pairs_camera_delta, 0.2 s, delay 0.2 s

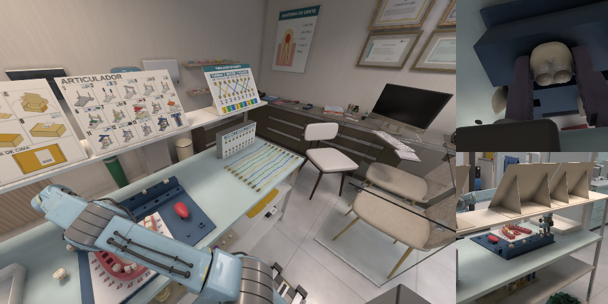R -634 306 663, -12 74 66, 74 -38 56, 31. Base. Camera 697, 0 -83 -56

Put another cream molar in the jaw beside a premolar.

position x=+1 y=-17 z=-14 rotation rx=+3.0 ry=-1.4 rz=+2.1 grip=-31 | base forward=+0 left=+0 turn_left=+0.0
